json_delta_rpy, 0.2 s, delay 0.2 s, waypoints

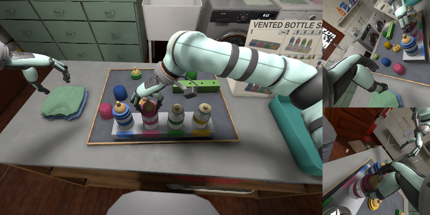R 406 63 146, 1 1 -100, -16 99 1, 44, tips 13 12 105, 18 68 105, 4 68 105. L 420 326 214, 0 0 -100, -82 58 -1, 46, tips 12 -10 105, 18 -68 105, 3 -69 105. Base. Head 3 45. Camera 152 7 493, 59 4 -81, 6 -100 -1

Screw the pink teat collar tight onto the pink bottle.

{"right": {"position": {"x": 0.5, "y": 1.5, "z": -3.5}, "rotation": {"roll": 0.2, "pitch": 0.4, "yaw": 39.3}, "grip": 0.36, "thumb": {"thumb_x": 2.5, "thumb_y": 28.8, "thumb_z": -7.3}, "index": {"index_x": -1.0, "index_y": -19.7, "index_z": -3.9}, "middle": {"middle_x": 0.8, "middle_y": -10.8, "middle_z": -2.2}}, "left": {"position": {"x": -0.1, "y": -0.3, "z": 0.0}, "grip": 0.59, "thumb": {"thumb_x": 0.3, "thumb_y": 1.5, "thumb_z": 0.0}, "index": {"index_x": 0.0, "index_y": -0.1, "index_z": 0.0}, "middle": {"middle_x": -0.1, "middle_y": -0.7, "middle_z": -0.1}}, "base": {"forward": -0.4, "left": -0.1, "turn_left": 0.0}}
